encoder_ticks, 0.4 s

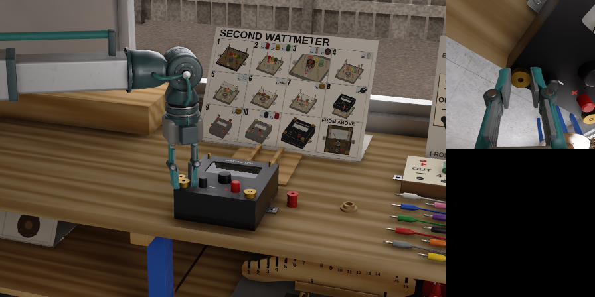R joints -28 88 179 179 0 -88 -96, 775 381 86, 0 0 -100, 83 55 0, 23. Torso joints 607. Base. Camera 1167 -916 702, -22 90 -38, 97 24 1
1732,3053,179,179,2046,1044,959,23,607,0,0,2048

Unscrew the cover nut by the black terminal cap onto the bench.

1732,3053,179,179,2048,1043,230,13,607,0,0,2048
